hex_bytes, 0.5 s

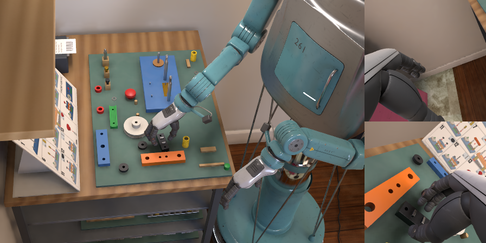R 41 1288 1028, -3 100 -1, -95 -3 -31, 35, tips 15 22 125, 24 71 125, 6 72 125. L 257 1184 770, 0 100 0, 84 0 55, 96, tips 15 12 123, 21 -106 124, 4 -106 125. Base. Camera 2105, 6 76 65, 100 -8 0

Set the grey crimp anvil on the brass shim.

7FC80188B800800800E817FF865802800799800800799800800800800800800800000800800800800800800800800800800800800
